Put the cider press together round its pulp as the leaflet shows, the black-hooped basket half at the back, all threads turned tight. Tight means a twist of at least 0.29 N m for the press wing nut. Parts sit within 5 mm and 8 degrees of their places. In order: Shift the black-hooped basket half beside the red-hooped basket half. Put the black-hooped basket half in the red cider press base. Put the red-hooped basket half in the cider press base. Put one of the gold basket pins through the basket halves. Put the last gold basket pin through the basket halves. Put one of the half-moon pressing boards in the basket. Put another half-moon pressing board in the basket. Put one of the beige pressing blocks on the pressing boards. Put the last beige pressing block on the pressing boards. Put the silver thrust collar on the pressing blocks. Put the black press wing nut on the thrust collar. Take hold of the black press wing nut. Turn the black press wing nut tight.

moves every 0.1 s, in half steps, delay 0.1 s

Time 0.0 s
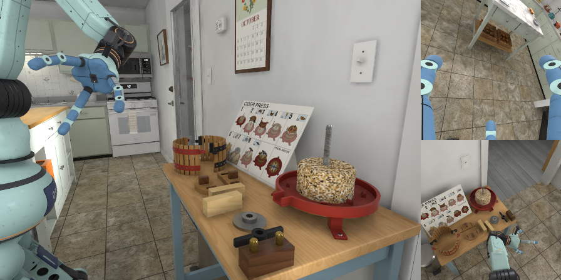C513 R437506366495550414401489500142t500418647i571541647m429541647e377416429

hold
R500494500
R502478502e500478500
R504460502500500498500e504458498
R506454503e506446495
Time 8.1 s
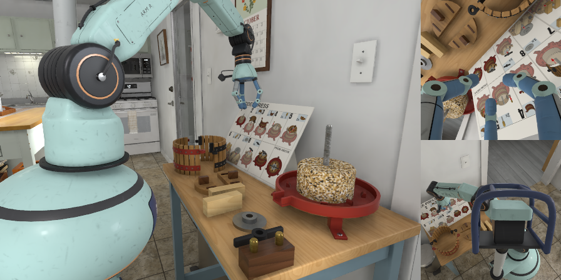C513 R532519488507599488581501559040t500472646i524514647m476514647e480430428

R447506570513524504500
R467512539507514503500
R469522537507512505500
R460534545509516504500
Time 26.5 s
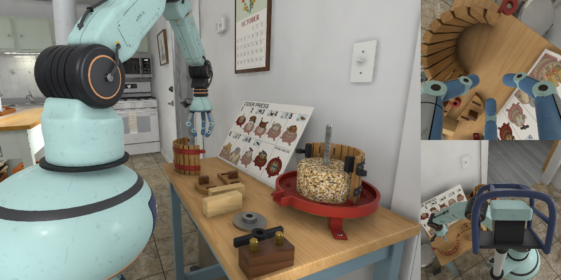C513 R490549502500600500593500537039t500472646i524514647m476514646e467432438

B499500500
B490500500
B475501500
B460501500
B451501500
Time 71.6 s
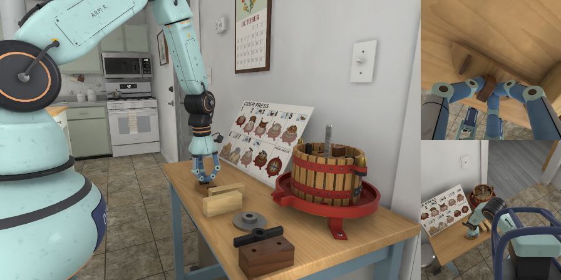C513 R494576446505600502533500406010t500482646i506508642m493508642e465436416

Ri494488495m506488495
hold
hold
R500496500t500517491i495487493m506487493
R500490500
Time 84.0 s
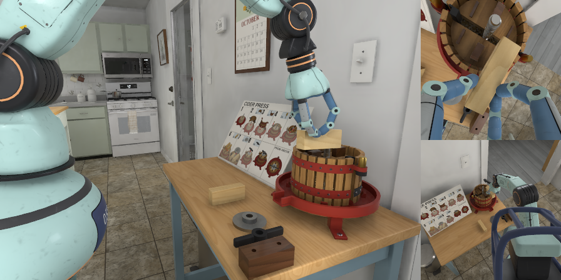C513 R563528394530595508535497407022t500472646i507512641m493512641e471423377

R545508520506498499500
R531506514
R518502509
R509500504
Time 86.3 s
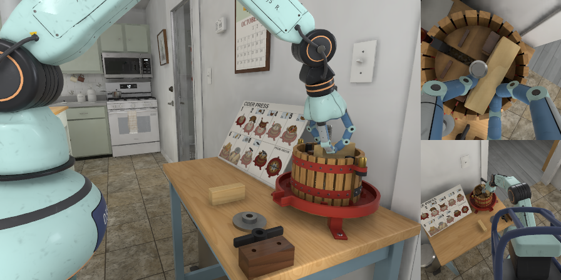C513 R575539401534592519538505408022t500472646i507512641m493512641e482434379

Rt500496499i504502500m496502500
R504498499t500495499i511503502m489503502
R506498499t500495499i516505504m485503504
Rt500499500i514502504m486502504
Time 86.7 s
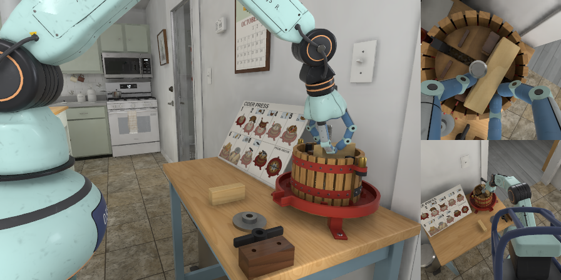C513 R576539401534592519538505408030t500468646i511515642m489514641e482434379

Rt500502500i510500503m490501503
Rm494500502
Ri503499501
R500498500
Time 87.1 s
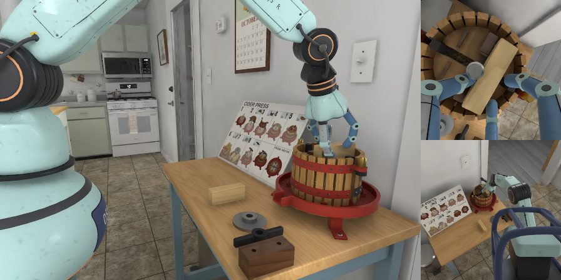C513 R576539401534592518538504408046t500467646i526516646m475516646e483434378

R500490500
R500482500
R500466500
R498452500t500497500i504503500m496502500
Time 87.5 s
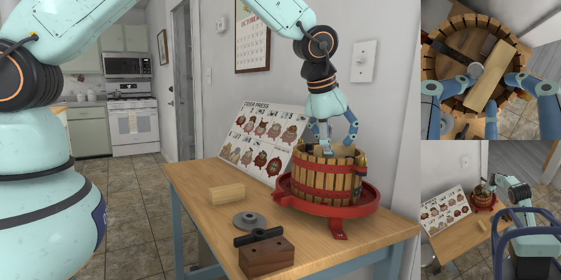C513 R576537401534592518538504408047t500468646i527515646m473516646e482433378

R486454503500494498500
R471466508499486494500
R448490514494478489500
R429514520489470484500
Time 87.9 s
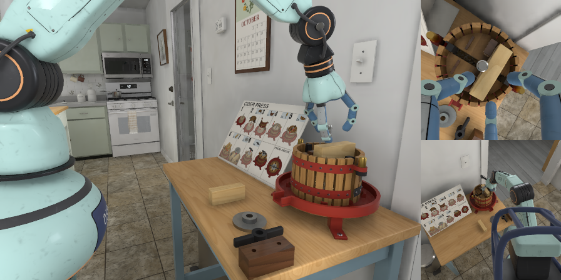C513 R573528402535592520543503410054t500465646i530518646m470518646e477428378

R413532525484464481500
R408540528480464480500
R405544527478464482500
R403546527476462482500
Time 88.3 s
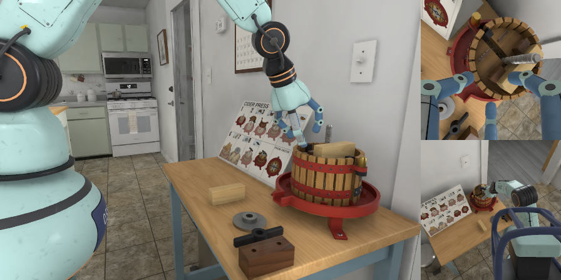C513 R556533407543588519562486423055t500465646i531518646m469518646e467420380

R411542524478466482500
R419538524480470483500
R423538521481468485500
R423536521477462486500
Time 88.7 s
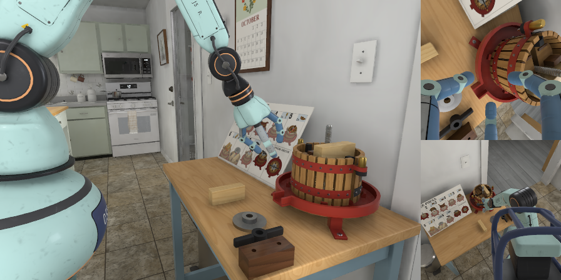C513 R537542413551585516576465445055t500465646i531518646m469518646e461417385

R432532519473458487500
R446526515469452490500
R461520510468448494500
R471514508467446498500
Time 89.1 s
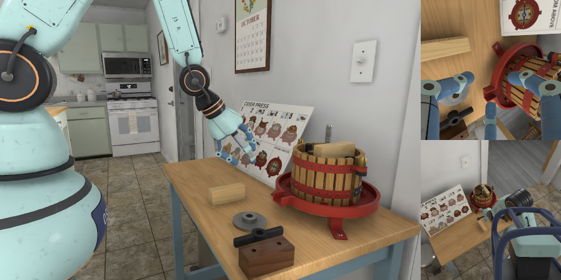C513 R523549417554583516584450479055t500465646i531518646m469518646e459417390

R477512507465444499500
R479510506465442499500
R479510506467442498500
R479510506469442500500
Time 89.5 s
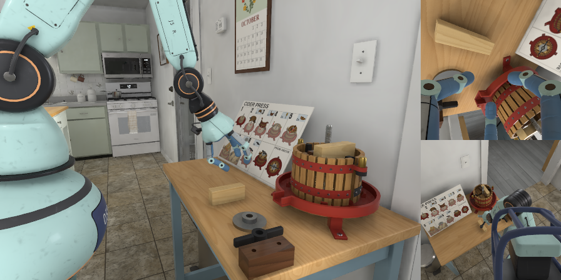C513 R517552418549586516581449528055t500465646i531518646m469518646e459417392

R478510504469442500500
R478510504469442500500
R479512506471440498500
R479512506473440499500
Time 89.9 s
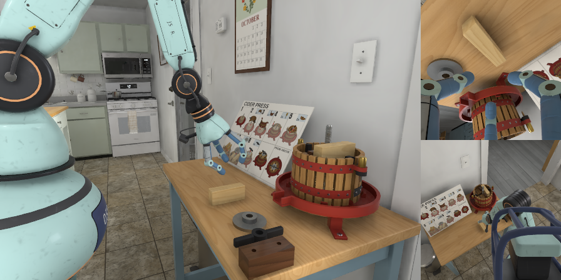C513 R512554419543589515559460571055t500465646i531518646m469518646e458418393

R478510504473438499500
R478510504473438499500
R477512507473438499500
R477512507475440499500
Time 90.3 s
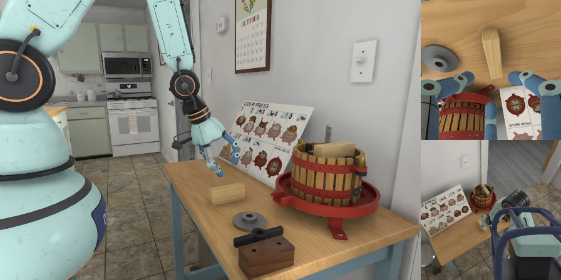C513 R507557420537592515519477595055t500465646i531518646m469518646e458418394

R481514506478442500500
R485516505480446500500
R489522504484456499500
R495526505488470500500
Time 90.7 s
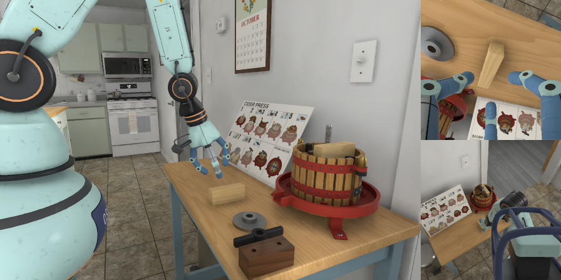C513 R503560422532594513477494597055t500465646i531518646m469518646e459419396

R501526506494482501500
R505522503498492500500
R504514501
hold
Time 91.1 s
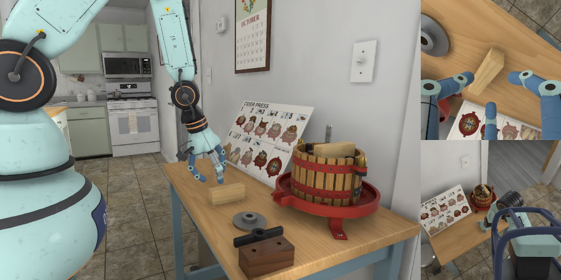C513 R502565423529595513462499592055t500465646i531518646m469518646e463423399

hold
hold
R503510504
R507522507500500498500
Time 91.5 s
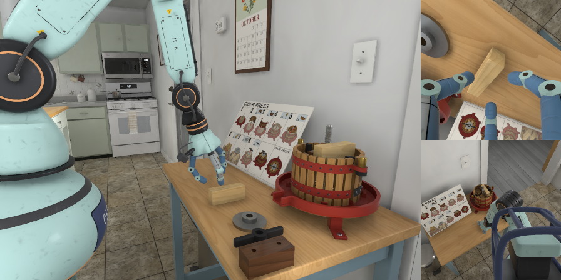C513 R503566423530595513462499593055t500465646i531518646m469518646e463424400

R511536506
R511542506t500505500i496497500m505497500
R511534504t500502500i498498500m502498500
R507520503t500508498i489493497m511493497
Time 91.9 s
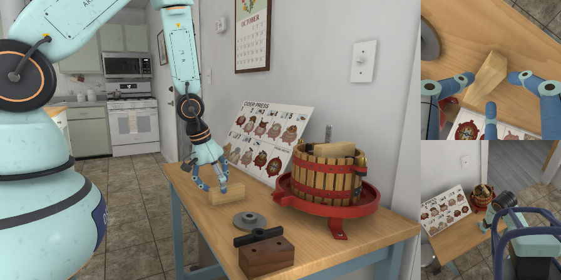C513 R505574424530595512462500593051t500467646i529517646m471517646e469430403

R502510502t500504500i496498500m504498500
Ri497498501
Rt500497501i499499501m497502501
Rt500506498i492495497m508495497
Rt500515494i482489491m519489491
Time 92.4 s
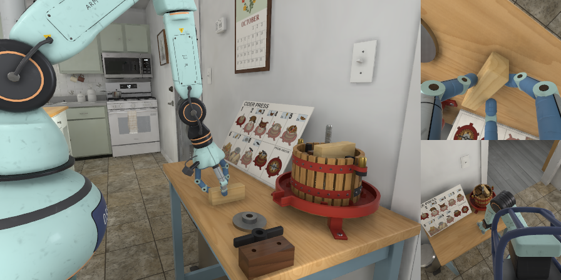C513 R506576424530594513462500593042t500470646i524514646m476514646e471432404

Rt500522491i475485486m526485486
Rt500522491i481487489m519487489
Rt500524490i489487493m510487494
Rt500525489i497487496m503487497
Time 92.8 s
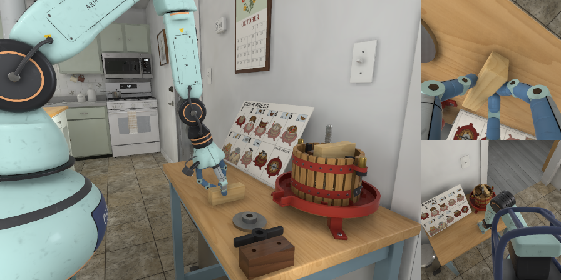C513 R506576425530594513462500593022t500471646i508511640m492511640e471432404

Rt500523490i498485496m502485497
Rt500522491m501484496
R500496500
R500492500t500523490i499484495m500483495
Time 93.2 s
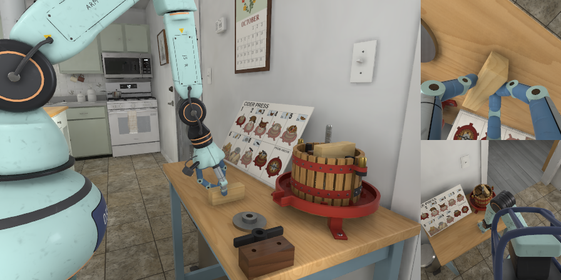C513 R506576425530594513462500593021t500471646i508511641m493511641e471432404

R500480500
R500468500i501484496m499483496
R502454498502500500500
R505440497504500499500i502484497m497483497
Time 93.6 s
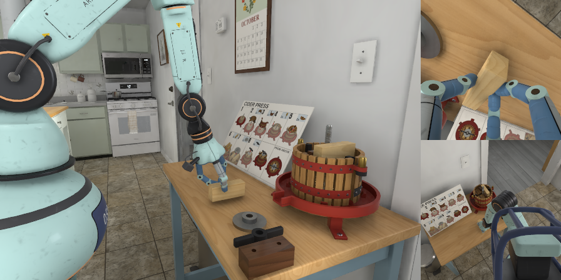C513 R506572425530594513462500593021t500470646i508510641m492510641e468429403

R513424493506498501500
R518418490506498501500t500525489i503483497m496483497
R522424487508498498500
R522438487506498499500i504483497m496482497
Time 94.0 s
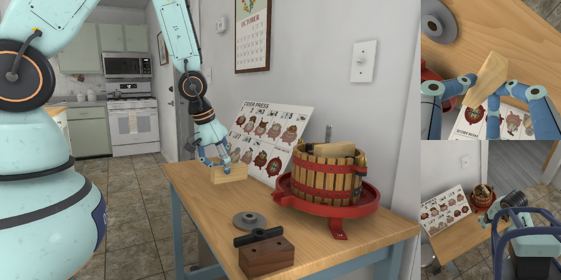C513 R508556423530594517461496592021t500470646i508510641m492510642e459418393

R522440489504498499500
R528430486506500499500
R535416481506500499500
R545420479506498499500
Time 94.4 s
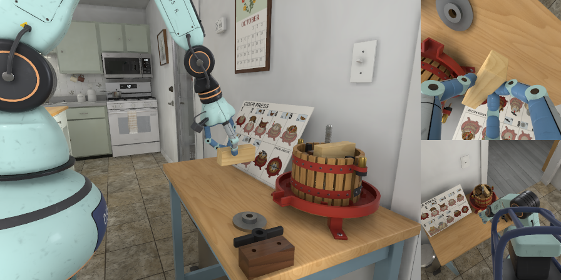C513 R513542421531593521460492591021t500470646i509509642m491510642e451411385

R557430481
R574450481500500502500
R588468483498502502500
R597484483496502501500
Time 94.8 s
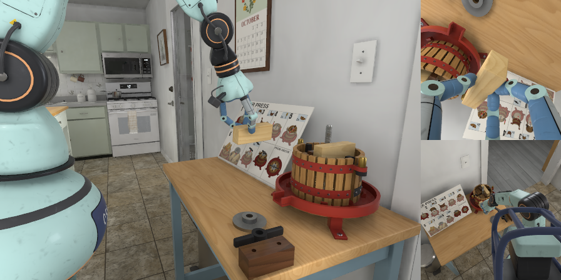C513 R525526416531592524460490591021t500470646i509509642m491509642e447409379

R600490482494502499500
R595494487494502499500
R587498497494504499500t500526488i504484497m496483497
R579504507492504500500
